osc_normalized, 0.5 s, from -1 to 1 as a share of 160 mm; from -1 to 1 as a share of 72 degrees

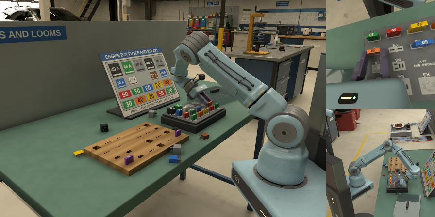R 180 -422 64, -54 61 -57, 75 66 0, 28. Base. Camera 576 676 429, -16 -93 -33, -99 17 0

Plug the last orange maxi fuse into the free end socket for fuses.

[0.000, 0.000, 0.003, 0.000, -0.001, -0.002, -0.14, 0.000, 0.000, 0.000]
